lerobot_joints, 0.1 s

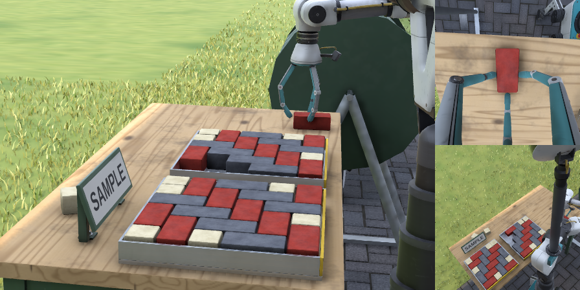R joints 104 126 -114 128 75 -84 -48, 193 -607 38, 0 0 -100, 61 79 0, 60, tips 0 -36 199, 31 18 200, -32 18 199. Torso joints 347. Base. Camera 502 1377 518, -3 -96 -28, -100 3 2
{"j1.pos": 104.5, "j2.pos": 126.5, "j3.pos": -113.7, "j4.pos": 128.1, "j5.pos": 75.4, "j6.pos": -83.5, "j7.pos": -48.1, "grip.pos": 34, "thumb_x.pos": 0.0, "thumb_y.pos": -35.9, "thumb_z.pos": 199.4, "index_x.pos": 31.1, "index_y.pos": 18.2, "index_z.pos": 199.7, "middle_x.pos": -31.7, "middle_y.pos": 18.3, "middle_z.pos": 199.2, "t1.pos": 346.9, "forward.pos": 0.0, "left.pos": 0.0, "turn_left.pos": 0.0}

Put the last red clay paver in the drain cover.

{"j1.pos": 104.4, "j2.pos": 126.5, "j3.pos": -114.1, "j4.pos": 128.2, "j5.pos": 75.1, "j6.pos": -83.1, "j7.pos": -48.1, "grip.pos": 23, "thumb_x.pos": 0.0, "thumb_y.pos": -33.9, "thumb_z.pos": 199.4, "index_x.pos": 28.1, "index_y.pos": 16.2, "index_z.pos": 199.7, "middle_x.pos": -29.7, "middle_y.pos": 17.3, "middle_z.pos": 199.2, "t1.pos": 346.8, "forward.pos": 0.0, "left.pos": 0.0, "turn_left.pos": 0.0}
